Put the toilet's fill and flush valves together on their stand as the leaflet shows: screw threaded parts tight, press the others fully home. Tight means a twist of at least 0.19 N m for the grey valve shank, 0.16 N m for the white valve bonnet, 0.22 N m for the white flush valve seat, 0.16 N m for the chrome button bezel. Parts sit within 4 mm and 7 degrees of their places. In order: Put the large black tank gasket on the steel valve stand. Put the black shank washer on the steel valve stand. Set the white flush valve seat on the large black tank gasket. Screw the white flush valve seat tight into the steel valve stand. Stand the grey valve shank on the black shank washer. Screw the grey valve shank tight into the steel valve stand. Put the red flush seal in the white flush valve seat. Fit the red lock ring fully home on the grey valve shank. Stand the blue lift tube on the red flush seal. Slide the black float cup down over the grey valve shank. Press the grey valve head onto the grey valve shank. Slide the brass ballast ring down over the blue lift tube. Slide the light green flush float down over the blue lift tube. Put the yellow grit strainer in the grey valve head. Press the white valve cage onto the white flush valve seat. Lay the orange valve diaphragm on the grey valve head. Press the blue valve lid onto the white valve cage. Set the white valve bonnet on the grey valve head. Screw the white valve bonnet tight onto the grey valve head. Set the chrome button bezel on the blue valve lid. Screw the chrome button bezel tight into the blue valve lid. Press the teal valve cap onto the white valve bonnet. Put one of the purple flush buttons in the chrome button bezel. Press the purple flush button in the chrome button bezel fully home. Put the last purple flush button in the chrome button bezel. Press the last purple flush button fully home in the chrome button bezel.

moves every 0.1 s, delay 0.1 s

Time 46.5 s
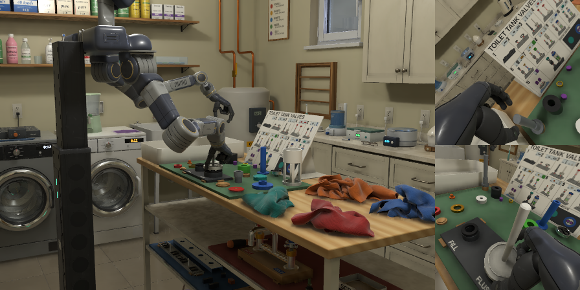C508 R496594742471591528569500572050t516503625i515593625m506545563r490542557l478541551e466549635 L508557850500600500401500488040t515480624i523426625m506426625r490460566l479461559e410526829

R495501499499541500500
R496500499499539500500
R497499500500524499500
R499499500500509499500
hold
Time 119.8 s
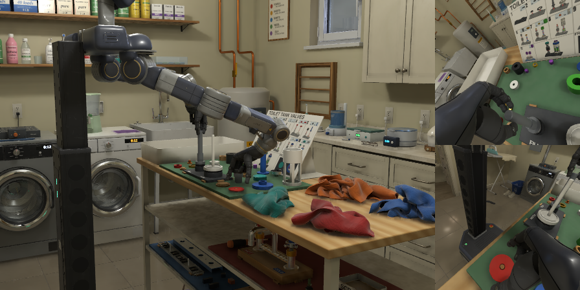C508 R518595688471591469427500568054t515498625i515591628m506544574r491540566l479539559e496523649 L482561771500600500467500406026t515473624i524433625m507433625r490460566l478461560e439504814

Ri500504498
Ri500504498 Lt500499500i500501500
Ri500505498 Lt500495500i500505500m500504500e501496499
Ri500505498 Le501493500
Ri500505498 Lt500495500i500505500m500504500e501489501
Ri500504498 Lt500496500i500505500m500504500
Ri500504498 L499499501500501500500t500501500i500505500m500504500e501490500
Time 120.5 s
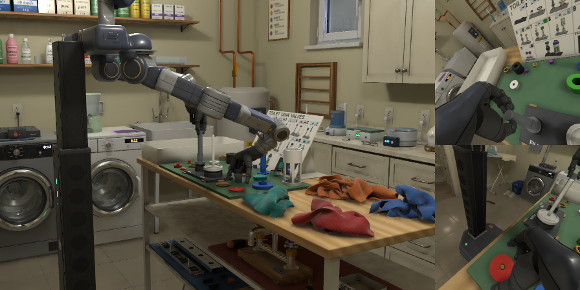C508 R518595688471591469427500568054t515498625i515591628m506544574r491540566l479539559e496523649 L482561771500600500467500406018t515469624i524437625m507437625r490460566l478461560e440501814

Ri500504498 Li500501500m500502500e501489500
Ri500504498 L499500500500514500500t501493498i499502499l501500499e496481506
Ri500504498 L498500500500535500500t501486496i499504498m499502498r500500497l501500497e482476520
Ri500504498 L498500501500548500500t501484495i498507497m499506497
Ri500504498 L498499501499552500500t500487497r500500497
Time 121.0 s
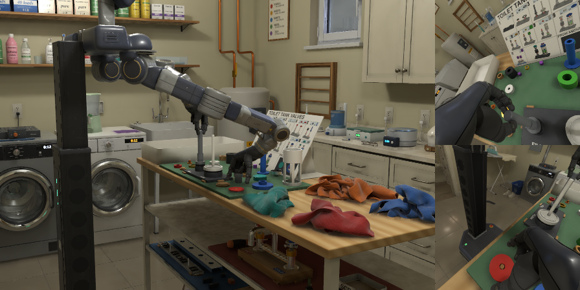C508 R518595688471591469427500568054t515498625i515591628m506544574r491540566l479539559e496523649 L482561771500600500445500417015t516468624i524440625m506439625r490460565l479461559e437493818

Ri500505498 L498499501499552500500t499487496r500500497l501500497
Ri500505498 L498499501500552499500e452487529
Ri500505498 L498499501500549499500r500500497
Ri500504498 L498499501500543500500i499508498r500499497l500500498e468481513
Ri500504498 L499500501499538500500
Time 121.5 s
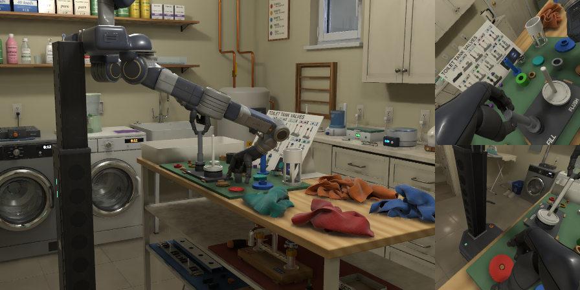C508 R518595689471591469427500568054t515498625i515591628m506544574r491540566l479539559e496523649 L481561771499600501400499497013t516467624i523439625m506439625r490460561l479461555e414486833

Ri500504498 L499500501499533500500e489475500
Ri500504498 L499499501499528499500t498488496r500499498l500499498
Ri500504498 L499499501499526499500
Ri500504498 L500499501500525500500e495516506
Ri500504498 L500499501500528500500t498488496r500499499l500499499
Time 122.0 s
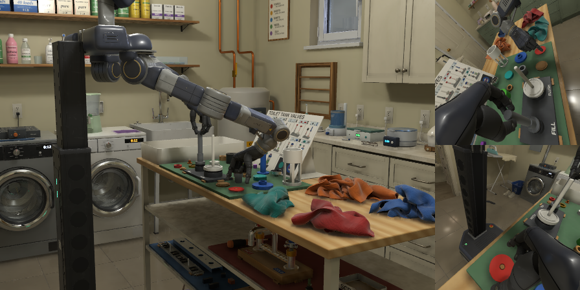C508 R518595688471591469427500568054t515498625i515591628m506544574r491540566l479539559e496523649 L481561771500600500416499554013t516467624i524439625m506439625r490459557l479460552e408477834

Ri500505498 L499499501499532500500e498544507
Ri500505498 L499499500499535500500
Ri500505498 L500499500500540500500t497488496r499499499l500499500e518535494
Ri500504498 L500499500500547500500e530527487
Ri500504498 L499499500500551501500
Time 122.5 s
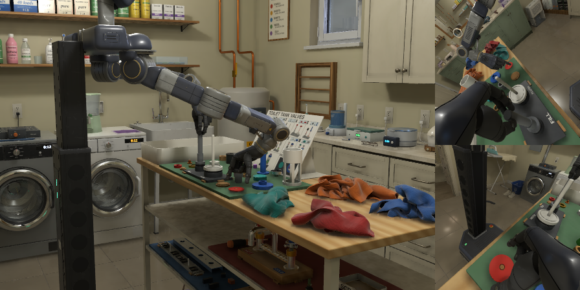C508 R518595689471591469427500568054t515498625i515591628m506544574r491540566l479539559e496523649 L481561771500600501463500593013t515467624i524440625m506439625r490458556l478459551e410496836

Ri500504498 L499499500500553501500e544511475
Ri500504498 L500499499500553501500e546501470
Ri500504498 L499499499500553501500
Ri500504498 L499499499500553500500e542495464
Ri500504498 L499499499500552500500
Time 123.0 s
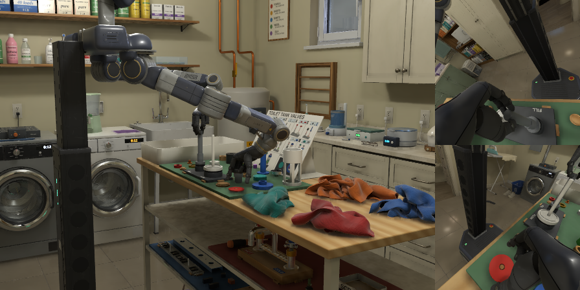C508 R518595689471591469427500568054t515498625i515591628m506544574r491540566l479539559e496523649 L482562771501600500555500583013t514467624i524440625m506439625r490457556l478458551e431501823

Ri500505498 L499498499501537501500
Ri500505498 L498499498501516501500
Ri500505498
Ri500504498
Ri500504498
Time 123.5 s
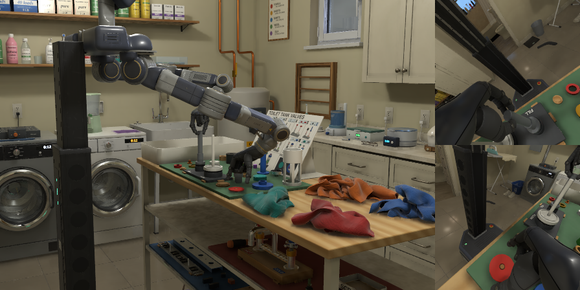C508 R518595689471591469427500568054t515498625i515591628m506544574r491540566l479539559e496523649 L482562771500600500590500544013t514468624i524440625m506439625r490457556l478458551e441499813

Ri500504498
Ri500504498
Ri500504498
Ri500504498
Ri500504498
Ri500505498
Ri500505498
Ri500505498 Le501508498
Ri500504498 Le500514498
Ri500504498 Lt499493498i499503499m500503499
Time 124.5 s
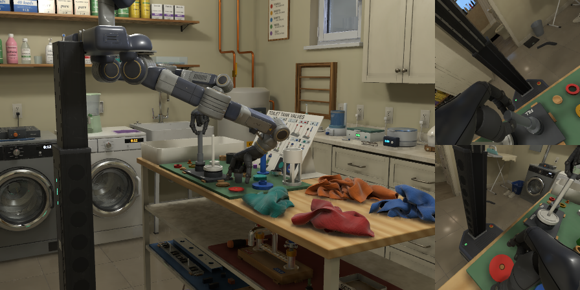C508 R518595689471591469427500568054t515498625i515591628m506544574r491540566l479539559e496523649 L482562771500600500590500544013t514468624i524440625m506439625r490457556l478458551e441500813

Ri500504498 L498499499500499500500t500499500i500501500m500501500
Ri500504498 L498499499500488500500t500501500i500499500m500498500
Ri500504498 L499500499500468500500t500502500i500497500m500497500e483506518
Ri500504498 L498500500500454500500t500503500i500496500m500496500
Ri500504498 L498500501500449500500t500503500i500496500
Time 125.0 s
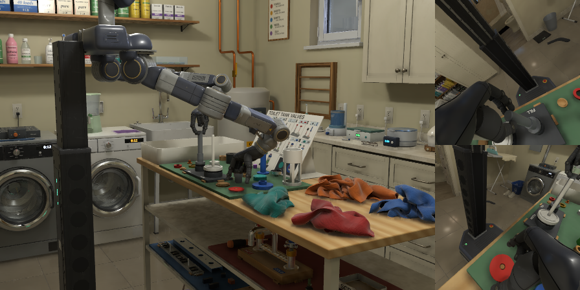C508 R518595688471591469427500568054t515498625i515591628m506544574r491540566l479539559e496523649 L482562771500600500578500563018t515470624i524439626m506437625r490457556l478458551e437504817

Ri500505498 L498499501500448500500m500498500
Ri500505498 L498499501500448500500i500497500r500501502l500501502e457510527
Ri500505498 L498499501500448499500m500499500r500501504l501502503e455504525
Ri500504498 L498500500499448499500r501503505l501502506e458497521
Ri500504498 L499500500499450499500m501499500r500501506l500500504
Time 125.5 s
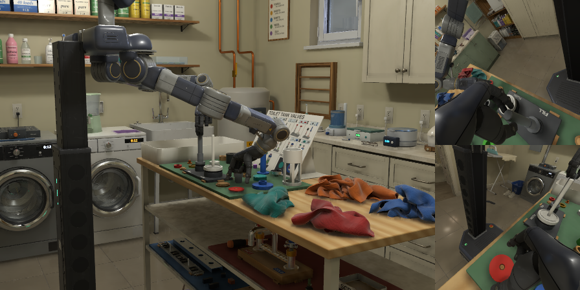C508 R518595689471591469427500568054t515498625i515591628m506544574r491540566l479539559e496523649 L482562771500600501493499600024t514473624i524434626m506434625r490458558l478459553e415509832

Ri500504498 L499499500500456499500l500500503
Ri500504498 L498499500500461500500r500499503l500500502
Ri500504498 L498500499500464500500r500500502
Ri500504498 L499500499500465500500r500500502e498489502
Ri500504498 L499499499500465500500l501500501
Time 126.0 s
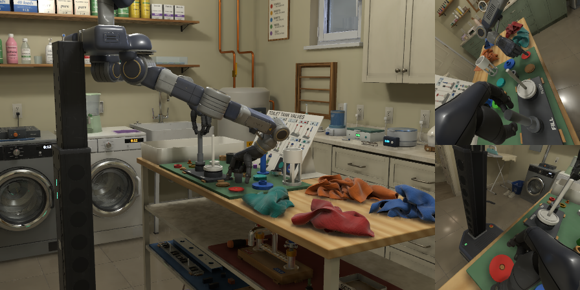C508 R518595689471591469427500568054t515498625i515591628m506544574r491540566l479539559e496523649 L481562771499600501423499564025t514473624i524433626m507433625r490459564l478460558e403500838

Ri500505498 L499500500500463500500
Ri500505498 L499500500500460499500
Ri500505498 L500499500500457499500l500501501
Ri500504498 L500498500500453499500e537517482
Ri500504498 L500499500500450500500
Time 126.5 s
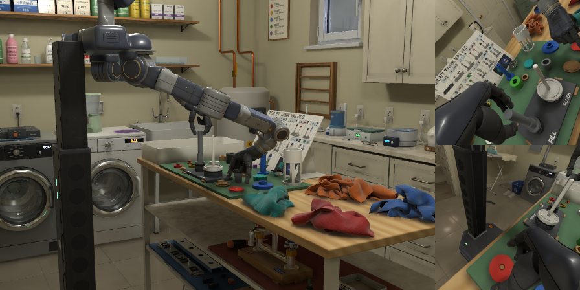C508 R518595689471591469427500568054t515498625i515591628m506544574r491540566l479539559e496523649 L481562771500600500400500498025t514473624i524433626m507433625r490459566l479461559e409505835

Ri500504498 L500500499501448500500e550517467
Ri500504498 L499501499501447501500e549510464
Ri500504498 L498500499501447501500e547490464
Ri500504498 L497500500501452501500e540477467
Ri500504498 L498499500501471501500
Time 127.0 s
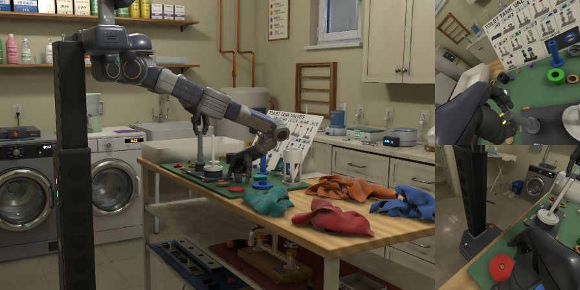C508 R518595688471591469427500568054t515498625i516591628m506544574r491540566l479539559e496523649 L482562771500600499444499417025t514473624i524433626m507433625r490459566l479461560e433509819

Ri500505498 Le508494492
Ri500505498
Ri500505498 L498499501500500500500
Ri500504498 L498499501
Ri500504498
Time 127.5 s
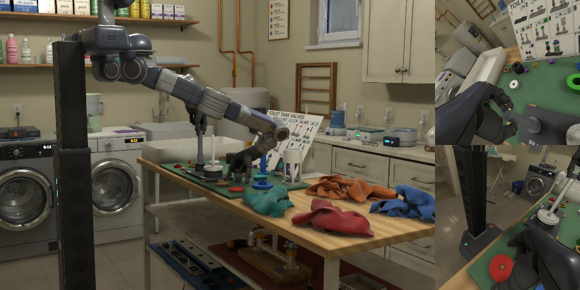C508 R518595689471591469427500568054t515498625i516591628m506544574r491540566l479539559e496523649 L481562771500600500467500405025t514473624i524433626m507433625r490459566l479461560e439505814

Ri500504498
Ri500504498
Ri500504498
Ri500504498
Ri500504498
Ri500505498 Lt501495500i500506500m500505500
Ri500505498 Le501494500
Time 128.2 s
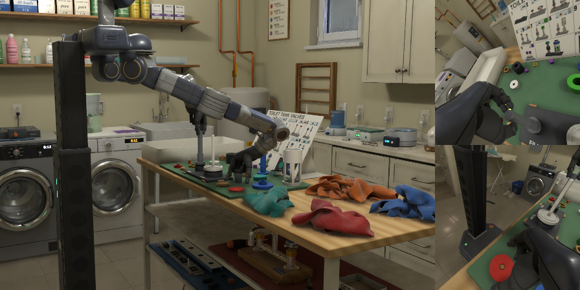C508 R518595688471591469427500568054t515498625i516591628m506544574r491540566l479539559e496523649 L481562771500600500467500405025t514473624i524433626m507433625r490459566l479461560e439505814

Ri500505498 L499500500500501500500t500495500i500506500
Ri500504498 Lt500501500i500506500m500505500e501489501
Ri500504498 Lt500501500i500502500m500505500
Ri500504498 Lt500497499i500502499m499500500e501491500
Ri500504498 L498500500500507500500t501490498i499503499m499501499r500500499l500500499e499482503
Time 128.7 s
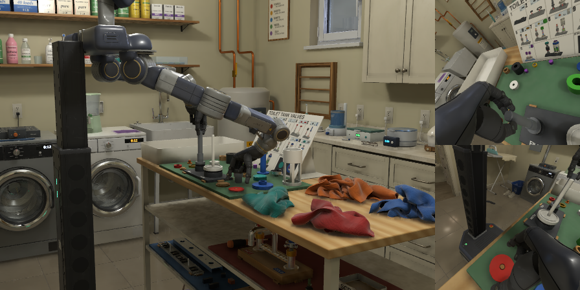C508 R518595688471591469427500568054t515498625i516591628m506544574r491540566l479539559e496523649 L482562771500600500467500406017t515471625i524440626m507440626r490459566l479461560e440501814

Ri500504498 L499499500500527500500t502485496i499506498m499503498r500500497l501500497e488477515
Ri500504498 L498499500500544500500t502484495i498508497m500506497
Ri500504498 L498499501500551500500i498509497r500500497l501499497
Ri500505498 L498499501499552500500t499486496m500506497r500500497l501499497
Ri500505498 L499499501499552500500t498487496e453486530
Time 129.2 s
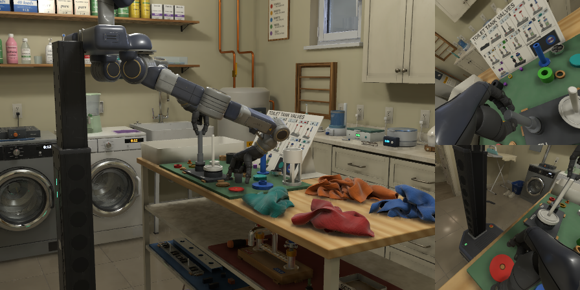C508 R518595688471591469427500568054t515498625i516591628m506544574r491540566l479539559e496523649 L481562771499600500416500446013t517467624i524440626m506440625r490460562l479461556e430492824

Ri500505498 L499499501500550499500m500506498r500500497l500500498
Ri500504498 L498500501500545499500t497487496l500500498e464480516
Ri500504498 L498500500499541500500r500499497l500500498
Ri500504498 L498500500499536500500
Ri500504498 L499500501499530500500r500499498l500499498
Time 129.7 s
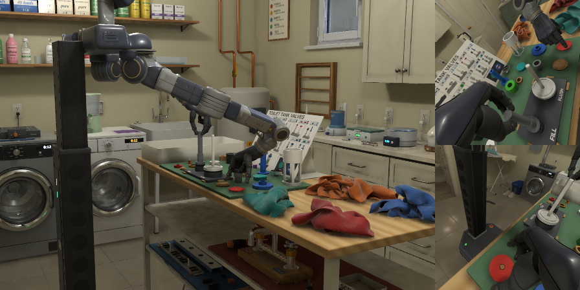C508 R518595688471591469427500568054t515498625i516591628m506544574r491540566l479539559e496523649 L481562771499600501404499528013t516467624i524440626m506439625r490459558l479460553e411482835

Ri500504498 L499499501499525500500
Ri500504498 L499499501500524500500
Ri500504498 L500500501500526500500t497487496r499499499l500499499e496529507
Ri500505498 L500500501499530500500
Ri500505498 L499499501499533500500
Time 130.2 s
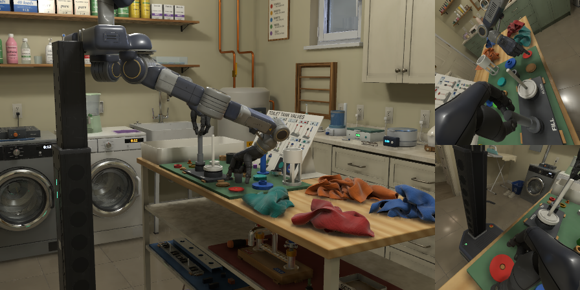C508 R518595688471591469427500568054t515498625i516590628m506544574r491540566l479539559e496523649 L481562771500600501429499571013t516468624i524440626m506440625r490458557l478459551e407482836

Ri500505498 L499499501500537501500e513535497
Ri500504498 L500500500500545501500
Ri500504498 L499500500500550501500e536522483
Ri500504498 L499499500500552501500
Ri500504498 L499499500500553501500e546503472
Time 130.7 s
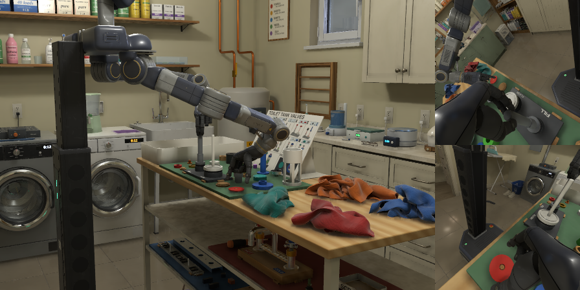C508 R518595689471591469427500568054t515498625i516591628m506544574r491540566l479539559e496523649 L481562771501600501501499600013t516467624i524440626m506439625r490458556l478458551e416500833

Ri500504498 L499499499500553501500
Ri500504498 L499499499500553501500t496487496r500499499e544497464
Ri500504498 L499499499500552501500
Ri500505498 L498499499501544501500e532494467
Ri500505498 L498499499501525501500
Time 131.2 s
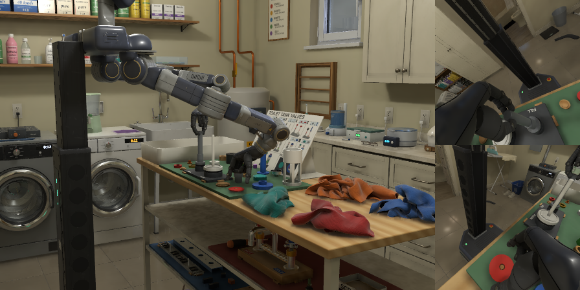C508 R518595689471591469427500568054t515498625i516590628m506544574r491540566l479539559e496523649 L482562771501600499583500556013t515468624i524440626m506439625r490457556l478458551e437500817

Ri500505498
Ri500504498 L498499499
Ri500504498
Ri500504498
Ri500504498
Ri500504498
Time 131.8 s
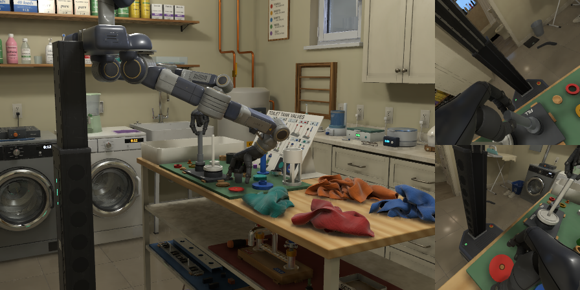C508 R518595689471591469427500568054t515498625i516591628m506544574r491540566l479539559e496523649 L482562771500600500590500544013t514468624i524441626m506439625r490457556l478458550e441498813

Ri500504498
Ri500504498
Ri500505498
Ri500505498
Ri500505498 Le500508499
Ri499504498 Le501514498
Ri499504498 Lt498489497i499506498m500505498e500514498
Ri500504498 L498499499500499500500t499496499i500502499m500502499
Ri500505498 L498499499500496500500t500501500i500499500m500499500
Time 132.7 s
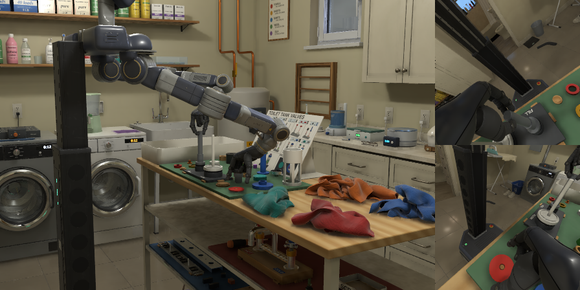C508 R518595689471591469427500568054t515498625i515591628m506544574r491540566l479539559e496523649 L482562771500600500590500544013t514468624i524441626m506439625r490457556l478458550e441503813

Ri500505498 L498499499500479500500t500502500i500498500m500498500e491502511
Ri500505498 L499500499500460500500t500503500i499497500m500497500
Ri500504498 L498500501500450500500t500503500i499496500m500495500e466509531
Ri500504498 L498499502499448499500t500504500i500493500r500501502l500501501
Ri500504498 L498499502499448499500t501502500i500495500r500502506l501502505
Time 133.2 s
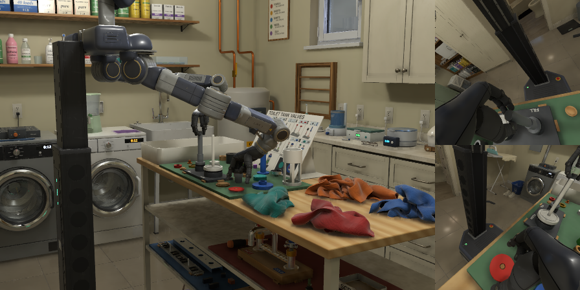C508 R518595688471591469427500568054t515498625i515591628m506544574r491540566l479539559e496523649 L482562770500600501557500582021t514472625i523437626m506436625r490457556l478458550e432505822

Ri500504498 L498499501500448500500r500501504l500501504
Ri500504498 L498499500500448500500r500501507l501501506e457502522
Ri500505498 L499500499500449499500i500501500
Ri500505498 L499500500500454499500r500501505l501501504e470487514
Ri500505498 L498499500499459499500r500500502l500500502
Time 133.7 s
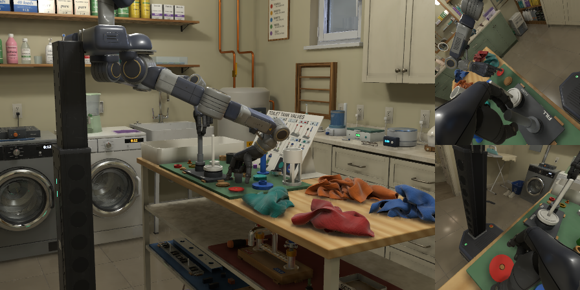C508 R518595689471591469427500568054t515498625i515591628m506544574r491540566l479539559e496523649 L482562771499600501464499593026t515474625i523432626m506433625r490459564l479461557e409508835

Ri500504498 L498499500500462500500
Ri500504498 L498500500500464500500l500500501e496487502
Ri500504498 L499500499500465500500
Ri500504498 L499500499500465500500
Ri500504498 L499499500500462500500
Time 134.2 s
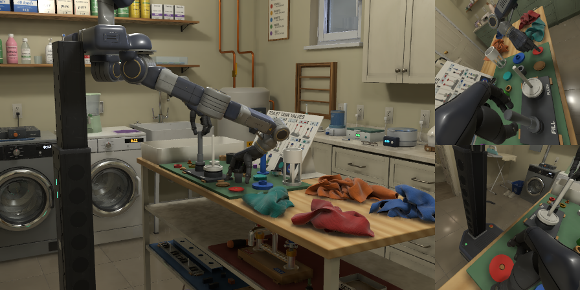C508 R518595689471591469427500568054t515498625i515591628m506544574r491540566l479539559e496523649 L481562771499600500412499547026t515474625i523433626m506433625r490459566l478461560e403500838

Ri500504498 L499499500500459499500
Ri500504498 L500499500500455499500e531518486
Ri500505498 L500500500500451500500
Ri500505498 L500500499501448500500e550517470
Ri500505498 L500499499501447500500
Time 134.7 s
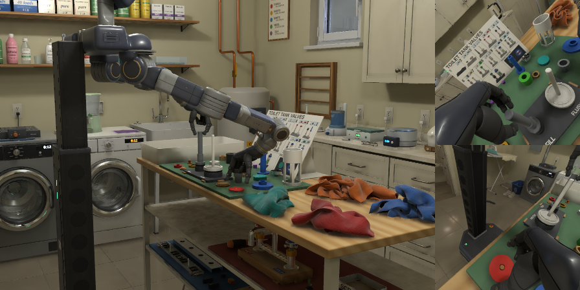C508 R518595689471591469427500568054t515498625i515591628m506544574r491540566l479539559e496523649 L481562771500600499404500471026t515474625i523433626m506433625r490459566l478461560e416508832

Ri500504498 L498500500501447501500e547502464
Ri500504498 L497501500501448502500e545479465
Ri500504498 L498499500501461501500e532476474
Ri500504498 L498498500501482500500
Ri500504498
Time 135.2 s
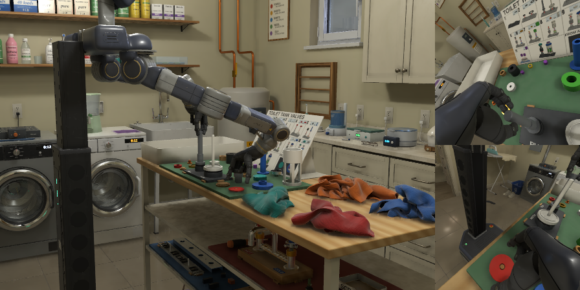C508 R518595688471591469427500568054t515498625i515591628m506544574r491540566l479539559e496523649 L482562771500600500464500407026t515474625i523433626m506433625r490459566l478461560e438506815

Ri500504498
Ri500504498
Ri500505498 L499500500
Ri500505498
Ri500505498
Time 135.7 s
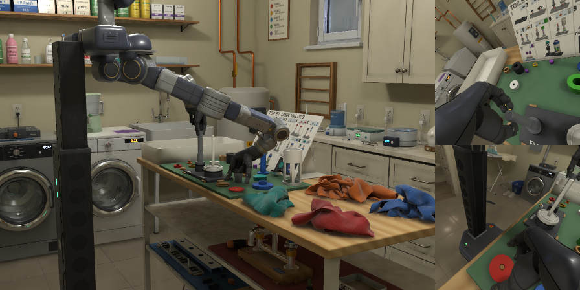C508 R518595689471591469427500568054t515498625i515591628m506544574r491540566l479539559e496523649 L481562771500600500467500406026t515474625i523433626m506433625r490459566l478461560e439505814

Ri500504498
Ri500504498
Ri500504498 Lt500496500i500503500m501502500
Ri500504498 Lt500494500i500506500m501505500e500496501
Ri500504498 Lt500494500e501493500
Ri500504498 Lt500494500i500506500m500505500
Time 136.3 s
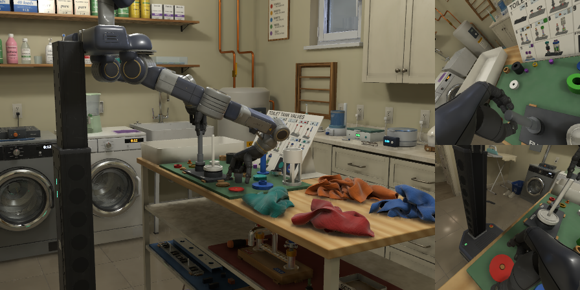C508 R518595688471591469427500568054t515498625i515591628m506544574r491540566l479539559e496523649 L481562771500600500467500406019t515470625i523437626m507436625r490459566l478461560e439505814

Ri500504498 Lt500500499i500501500m500505500
Ri500505498 L499500501500501500500t500498499i500502499m500501500
Ri500505498 L499500501500503500500t501488497i499506498m499504498l501500499
Ri500505498 L499499500499517500500t502477493i499511496m499508496r500500497l501500497e491490512
Ri500504498 L499499500499536500500t502477492m499508496
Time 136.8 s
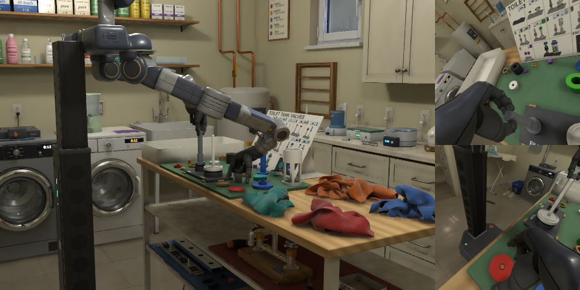C508 R518595688471591469427500568054t515498625i515591628m506544574r491540566l479539559e496523649 L482562771500600500462500407014t515469625i524439626m506439625r490459566l479461559e439503815

Ri500504498 L498499501500547500500t502477492i498511496m500509496r500500497e469481531
Ri500504498 L498499501500550499500t502475490i497512496m500511495r500500497l501500497
Ri500504498 L499499501500551499500t502473489i497513495m500512494e455483532
Ri500504498 L499499501500550500500t502472488i497514495r500500497
Ri500504498 L499499501500547500500r500499497l500500498e459481521
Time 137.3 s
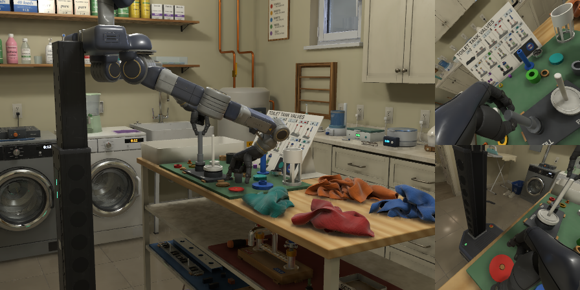C508 R518595689471591469427500568054t515498625i515591628m506544574r491540566l479539559e496523649 L481562771499600500404500470012t516467624i524440625m506440625r490460561l479461555e422494830

Ri500504498 L498500500499544500500t501472488l500500498
Ri500505498 L498500500499540500500
Ri500505498 L499500500499534500500t501473489m499513494r500499498l500499499e488477502
Ri500505498 L499500500499529500500
Ri500504498 L499499500500526500500
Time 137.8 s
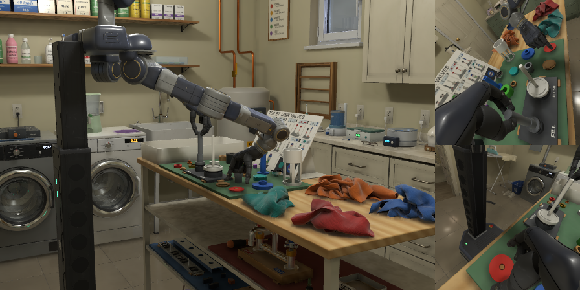C508 R518595689471591469427500568054t515498625i515591628m506544574r491540566l479539559e496523649 L481562771499600500410499543012t516466624i523440626m506439625r490458558l479460552e408483836

Ri500504498 L500499500500527500500i498515494r500499499l500499499e495528506
Ri500504498 L499499500500530499500e493552507
Ri500504498 L499499500499532499500t498473488r499499499l500499499e497558502
Ri500504498 L498499500500537500500
Ri500504498 L498499499501544500500t495474489m500510495
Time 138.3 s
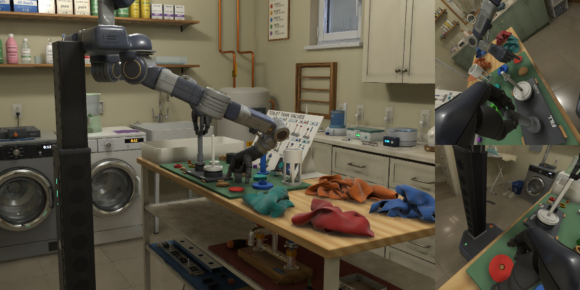C508 R518595689471591469427500568054t515498625i515591628m506544574r491540566l479539559e496523649 L482562771500600500444500583011t520466624i525439626m505441625r490457556l478459551e405499837

Ri500504498 L498499498500549500500
Ri500505498 L497499498500551500500t491475489i496518493m501509495e541508479
Ri500505498 L496499498500540500500t488476489m501507496
Ri500505498 L495498498500521501500t484477490i496519493
Ri500504498 Lt481478490i497520493m501503498
